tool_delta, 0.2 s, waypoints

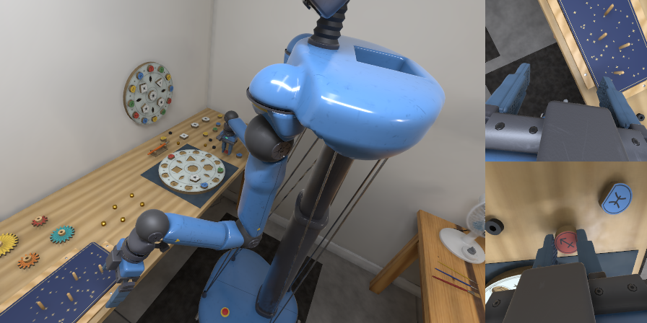R 34 846 1181, 0 100 0, 91 0 -41, 29. L -242 693 313, -47 85 -24, -45 0 89, 94. Base. Camera 880, 9 61 79, 99 -15 0

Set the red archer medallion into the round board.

R476499473500500485487 L500500500 B500500500
